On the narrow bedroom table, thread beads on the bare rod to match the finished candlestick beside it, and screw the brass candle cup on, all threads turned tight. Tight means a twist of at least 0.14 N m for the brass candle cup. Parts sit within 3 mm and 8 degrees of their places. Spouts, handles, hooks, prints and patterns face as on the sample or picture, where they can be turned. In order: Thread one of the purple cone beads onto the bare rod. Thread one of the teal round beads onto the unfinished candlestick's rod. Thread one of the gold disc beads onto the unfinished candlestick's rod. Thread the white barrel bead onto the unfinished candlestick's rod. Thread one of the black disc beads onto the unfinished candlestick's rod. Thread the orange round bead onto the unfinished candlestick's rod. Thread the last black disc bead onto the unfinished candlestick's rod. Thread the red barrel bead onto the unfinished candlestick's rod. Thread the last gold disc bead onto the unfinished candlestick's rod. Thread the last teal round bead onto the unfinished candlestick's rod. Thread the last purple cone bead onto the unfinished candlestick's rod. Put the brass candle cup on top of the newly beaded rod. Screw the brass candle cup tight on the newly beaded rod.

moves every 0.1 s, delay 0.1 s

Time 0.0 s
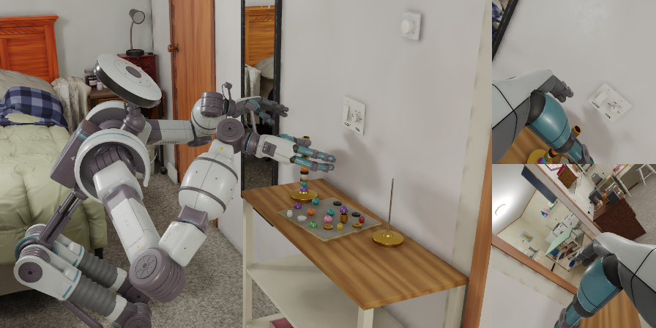C520 R552644670590521537536507407119t521486652i530630654m506630655e445709606 L531660819587533464460505408119t521513652i530370654m506370654e449704907

hold
B500499500
B499495499
B498490498
B498485497
B497480497
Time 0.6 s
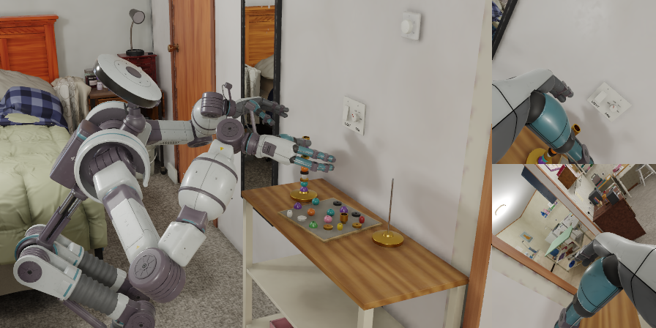C520 R552644667591521537536507407119t521486652i530630654m506630655e445709602 L532660817587533464460505408119t521513652i530370654m506370654e449704903

B496476496
B495472495
B495469494
B495466494
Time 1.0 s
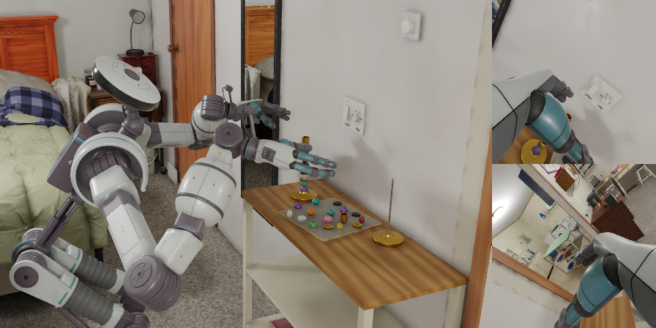C520 R551644654591521536535507407119t521486652i530630654m506630655e443709590 L533660804587533463459505409119t521513652i530370654m506370654e452704891

B494464494
B494462493
B494461493
B494461493
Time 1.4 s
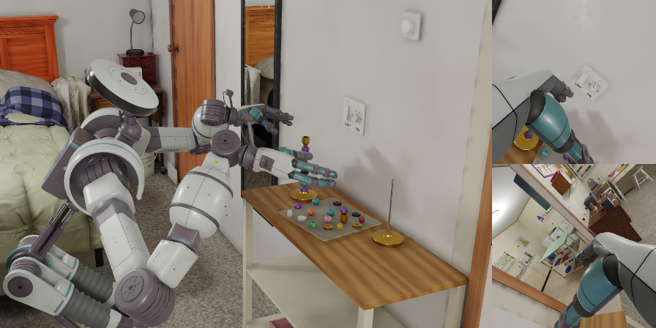C520 R549644635592521534533507406119t521486652i530630654m506630655e440709572 L534660785586533461457505410119t521513652i530370654m506370654e455704873

B493461493
B493462493
B494464493
B495466494
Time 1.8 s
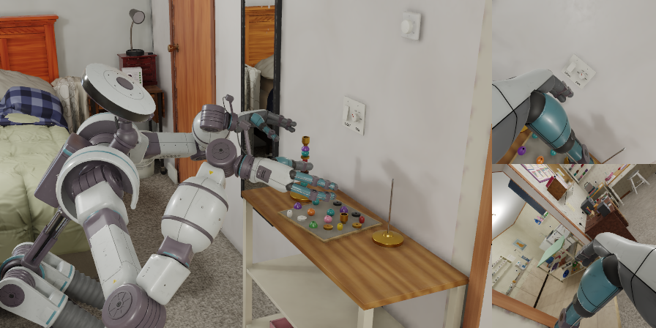C520 R547644615592521532531507405119t521486652i530630654m506630655e437709555 L535660765585533459455505411119t521513652i530370654m506370654e457704855

B495468495
B495472495
B496476495
B497480496
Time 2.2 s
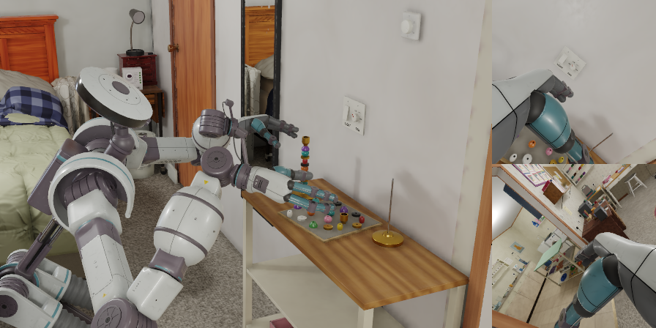C520 R545644599593521531530508405119t521486652i530630654m506630655e434709542 L535660749584533458454505411119t521513652i530370654m506370654e459704842

B498485498
B498490499
B499495499
hold
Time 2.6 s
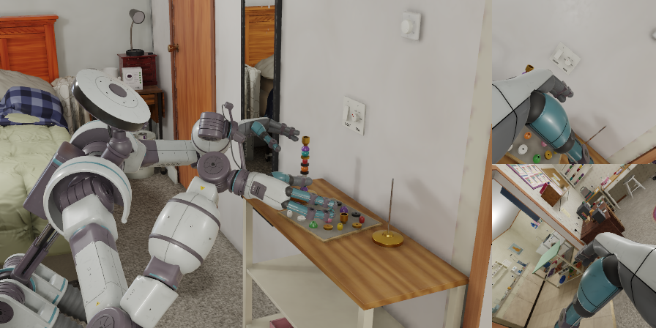C520 R544644592593521530529508405119t521486652i530630654m506630655e433709537 L535660743584534458454505412119t521513652i530370654m506370654e459704836

hold
hold
hold
hold
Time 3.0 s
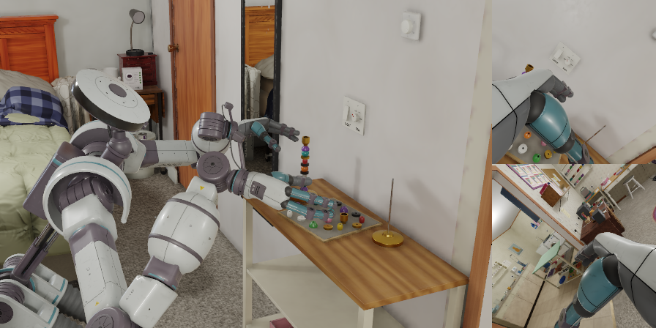C520 R544644592593521530529507405119t521486652i530630654m506630655e433709537 L535660743584533457453505412119t521513652i530370654m506370654e459704837

hold
hold
hold
Li499500500m500502500
Li497500500m500524498
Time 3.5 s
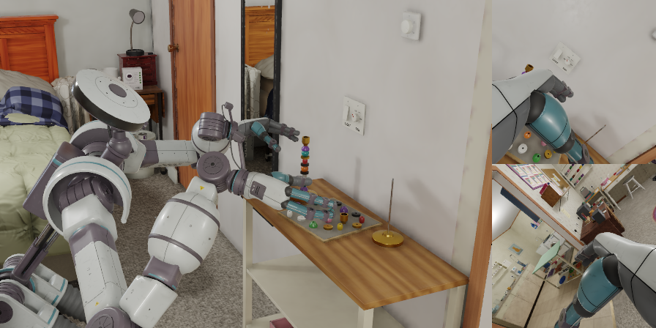C520 R544644592593521530529507405119t521486652i530630654m506630655e433709537 L535660743584533457453505412119t521514652i530370654m506370654e459704837

Li494500500m500554482
Li493500499m502565454
Lm503546449
Lm502519465
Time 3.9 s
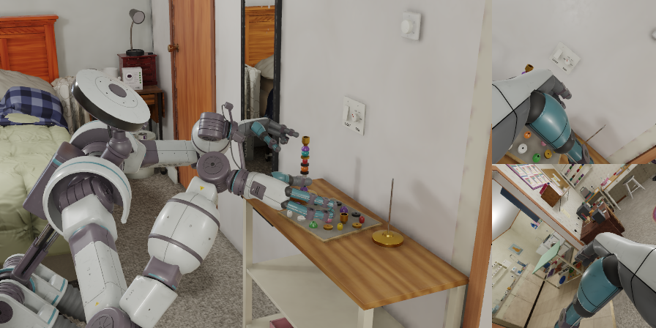C520 R544644592593521530529507405119t521486652i530630654m506630655e433709537 L535660743584533457453505412086t521514652i522374654m508441612e459704837

hold
Lm500502492
Li499501500m500500494
R503505506499498500500t500503501i500497501m500496500 L502502504501500503500t500497501i500504501m500500496
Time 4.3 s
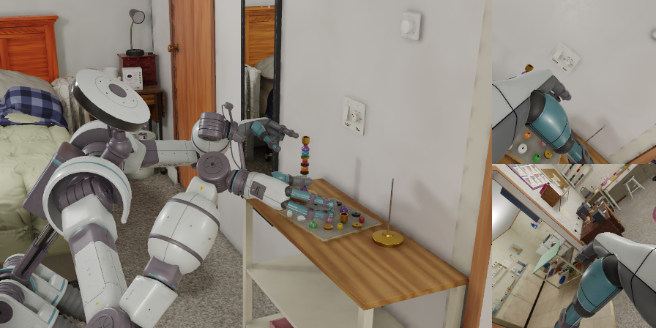C520 R544644592593521530529507405119t521486652i530630654m506630655e433709537 L535660743584533457453505412083t521514652i522376654m508446594e459704837

R509512515499495501500t500507501i500493501m500493500 L504504509502501507500t500493501i500506500
R516520525498491501500t500510501i500490501m500490500 L507506516504502512500t500490501i500507499
R521526533497488501500t500510500i500490500m500490500e506514507 L509509521505503516500t500490501i500507499
R522531537497486502500t500510500i500491500m500489500e506515508 L511510524506503518500t500490500i500508499
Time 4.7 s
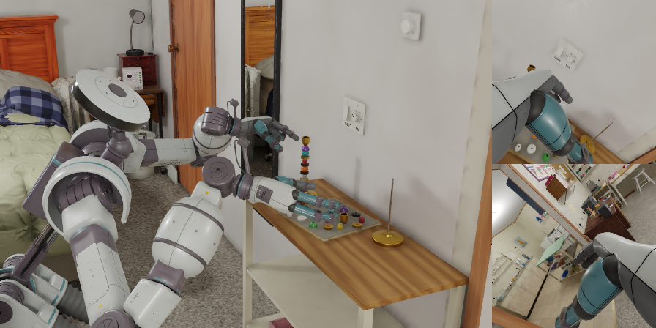C520 R550652602589524539539505408102t522497653i530618655m506620654e435713539 L537664748577548458451502413067t522503653i522386655m508446593e457701840

R523531539497485502500t500510500i500490500m500489500e508515509 L511510523506503518500t500490500i500509500
R523531538497485501500t500511500i500490500m500489500e509516511 L511510523506503518500t500489500i500510496
R524532538497486501500t500511500i500490500m500490500e511517512 L512511523506503519500t500491499i501510490e496481508
R524532539496486502500t500511500i500490500m500490500 L512511523506503519500t500490493i502509485e493471512
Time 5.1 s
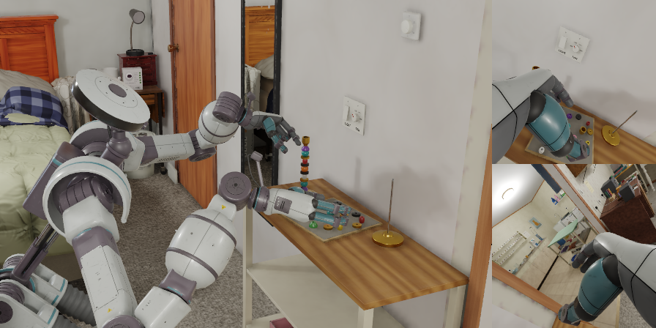C520 R559664618579528555557502418075t521510653i530605655m506606654e439719543 L541669758559569459447495415047t522490653i522400650m508446593e455695843

R524531539496485502500t500503500i500499500m500499500 L512511524506503518500t501490486i502509485e490463514
R523531539497485501500t501515499i500491499m500495499 L511511524506503518500t502490483i501503492e492461510
R523532539497485502500t499500500i500498500m500497500 L511511524506503518500i501504496e495465506
R524532539497486502500t500501500i500497500m500496500 L512511523506503518500t501495493e500469501
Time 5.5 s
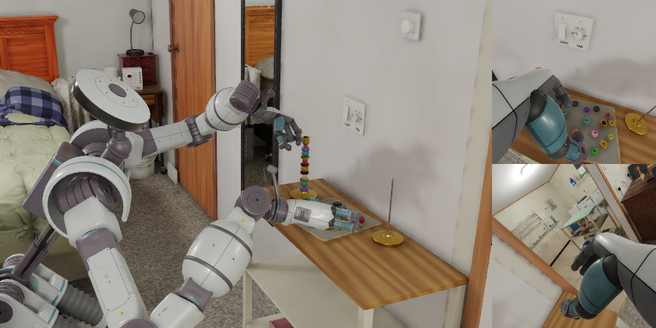C520 R568677635565533568573499431056t522522653i530597655m506599654e445725549 L545674768537585464446488417030t524477636i524408636m508446593e452681847

R525531539497486502500 L513512523506503519500t500496497e501469500
R525532539497486501500 L513513523506503519500t500501502e503467497
R524531539497485501500 L513512523506503518500t500498501i500504499m500500498e504469496
R524532539497485502500 L512513523507503517500t500501499i500501500m501500500e505471494
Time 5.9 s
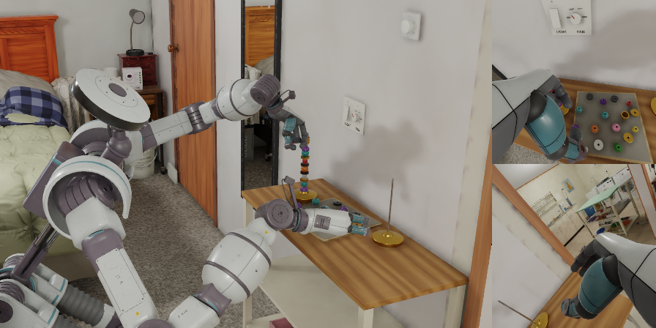C520 R577690652549538578585498448059t522519653i530598655m506598654e453729557 L549680778511595470447480418027t524475635i525411635m508446593e453668846

R524532539497486502500 L512513522507503517500t500501499
R525529539497486501500 L511510519505503515500t501495497i501503499m500500499
R524533540496486502500 L509511515504502512500t501498499i500499500m499500500e508482492
R525531540496486502500 L506506510503501507500t500499500e502481495
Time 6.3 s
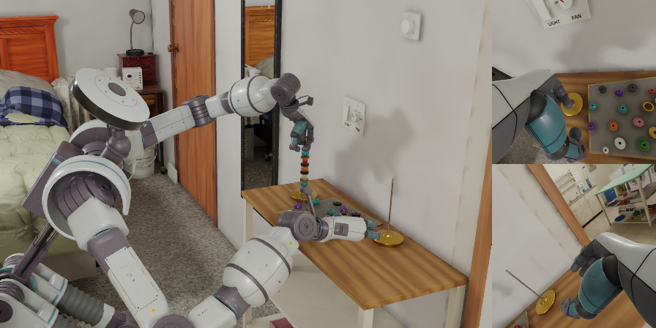C520 R586703669531543585594498466059t522519653i530598655m506598654e463731566 L552685786489597477448474418022t524472633i526413634m508446592e456661842

R524531540497486502500 Li499497501m500500501
R525529539497486501500
R525531539497487501500
R522526534497489501500
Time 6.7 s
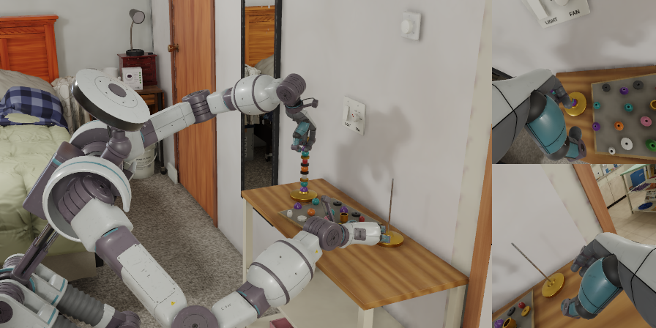C520 R595716686513548587599499486059t522519653i530598655m506598654e475732578 L553685787486597478449474418025t524473634i525411635m508446593e457658842

R516521526498491501500
R510512515498495501500
R504505506499498500500
R501500501500500500500
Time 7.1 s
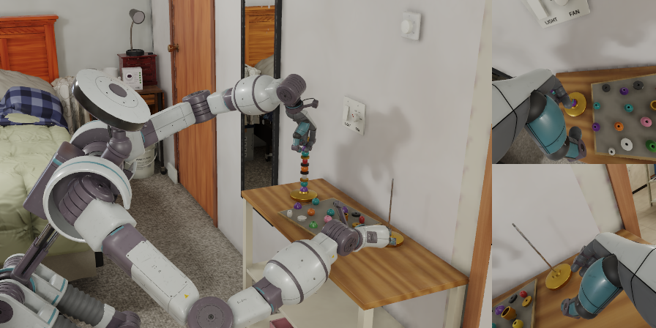C520 R600722694504550586600500495059t522519653i530598655m506598654e480732585 L553685787487597478449474418025t524473634i525410635m508446593e457658842

hold
Lt500499500
L498508501499500498500i500501500e494500506
L495519503498500494500t500496499i500503499m500500499e482506515
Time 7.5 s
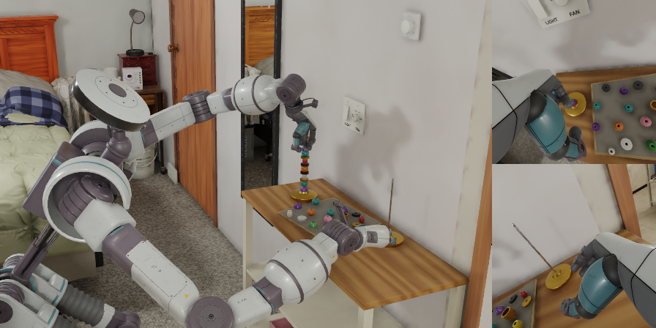C520 R600722694505550587600500495059t522519653i530598655m506598654e480732585 L553686787487597478448475418024t524473634i525411635m508446593e456658843

L491533505496499489500t500498500i500502500m500500501e471516524
L489544507494499485500t500498499i500502499m500500499
L487551508493500483500t501495499i501505499m500500497
L487553508493500482500t500501500i500501500m500501500
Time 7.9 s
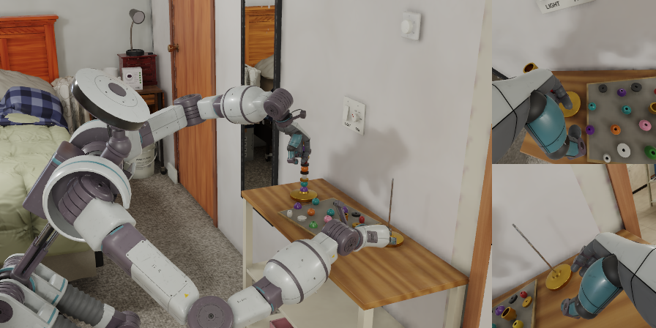C520 R600722694505550587600500495059t522519653i530598655m506598654e480731585 L549703789506596472444480419019t524469633i525414634m508445592e442668853

L487552507493499482500i500499501m500500501e454528525
Re501499497 L487552506494499483500m500500502e454524522
L489545505494500485500e460521517
L492534504495500488500e470515511
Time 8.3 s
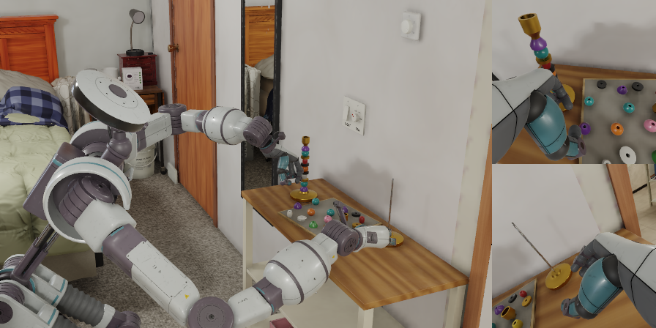C520 R600722694505550587600500495059t522519653i530598655m506598654e480731584 L546723791528589465441487420021t524471633i525414635m508446593e424678862

L495521503497500492500
L498509501
hold
hold
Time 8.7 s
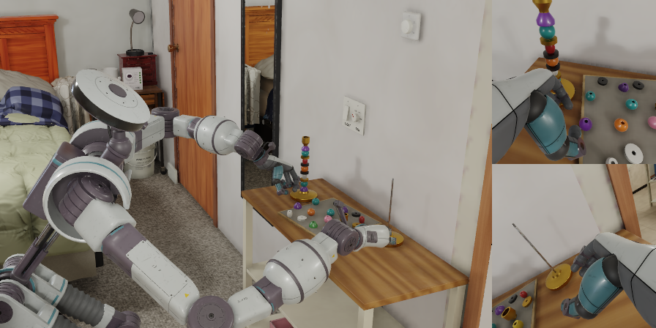C520 R600722694505550587600500495059t522519653i530598655m506598654e480731585 L545728792534586462440489421021t524471633i525413635m508446593e420680864

L501500499
L508502494
L515505489
L518512487
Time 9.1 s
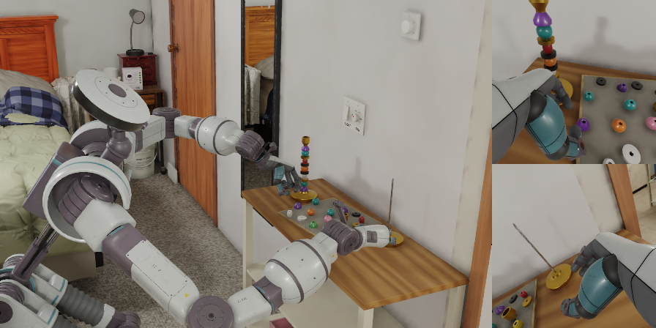C520 R599722694505550587600500495059t522519653i530598655m506598654e480731585 L547729790534586462440489421021t524471633i525413635m508446593e423681862

L515519488
L509522493
L503519498
L500511500
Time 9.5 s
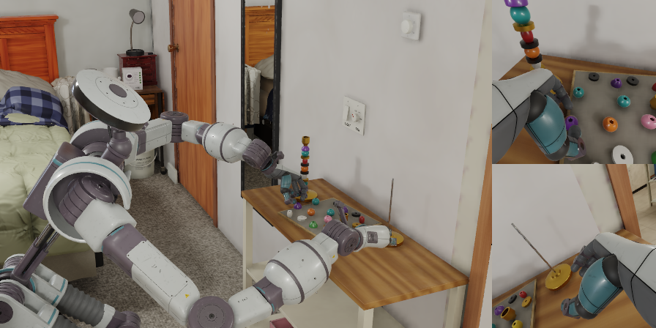C520 R600722694505550587600500495059t522519653i530598655m506598654e480731585 L552737787534586462440489421021t524471633i525413635m508446593e428685860

hold
hold
hold
L500501501
L500503501
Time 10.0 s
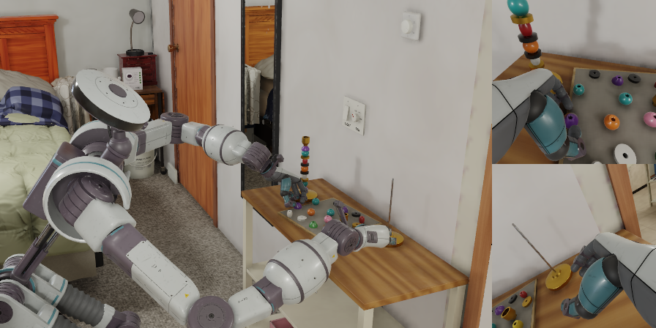C520 R600722694505550587600500495059t522519653i530598655m506598654e480731585 L552738787534586462440489421021t524471633i525413635m508446593e428685860

L500506500
L500506500e500500500
L500506500e500499500
L500505500e500499500
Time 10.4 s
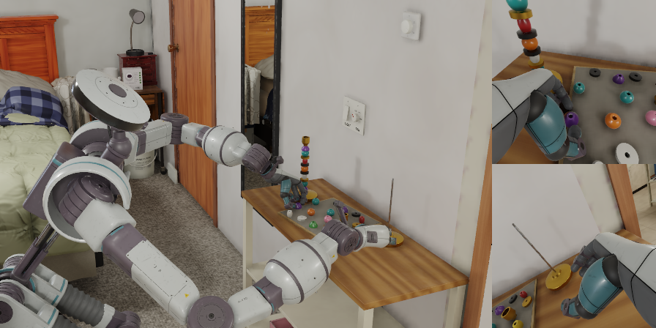C520 R600722694505550587600500495059t522519653i530598655m506598654e480731585 L552740787534586462440489421021t524471633i525413635m508446593e428686860

L500500500t500497500i500503500
Lt500495500i500504501
Li500504500
Lt500497500i501505500
